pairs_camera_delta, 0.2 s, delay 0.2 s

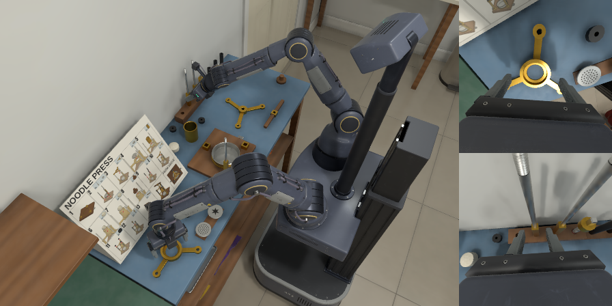R -159 -244 1630, -57 19 80, 48 -71 51, 44. L -197 309 1295, 1 59 81, 85 -43 30, 100. Base. Camera 2077, -1 -59 -81

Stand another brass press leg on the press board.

R: position x=-18 y=+6 z=+25 rotation rx=+0.1 ry=+0.0 rz=+0.1 | L: position x=+0 y=+0 z=+0 rotation rx=+0.1 ry=+0.0 rz=-0.1
